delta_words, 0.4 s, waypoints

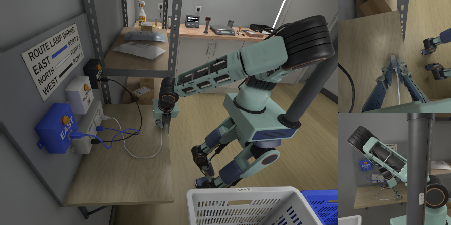R 2 543 591, -8 91 40, 98 0 19, 15. Base. Camera 1426, 5 62 78, 100 -7 0

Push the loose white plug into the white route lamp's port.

R left 19 up 120 near 35 ccw 26 close 15 B500500500
